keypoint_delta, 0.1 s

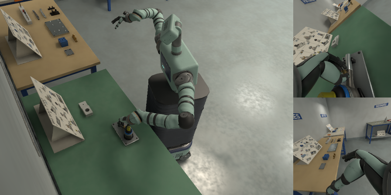R -157 1087 1697, -72 62 -32, -31 13 94, 81, tips 13 -10 103, 18 89 104, 3 90 105. L -39 1358 974, 0 100 -1, 90 -1 -44, 13, tips 14 -27 103, 19 -52 104, 4 -53 104. Base. Camera 2235, 6 74 67, 100 -8 0

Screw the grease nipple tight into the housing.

R500500500501500500501500500 L500500500508501510493501492t500502500i500499501m500499500 B500500500
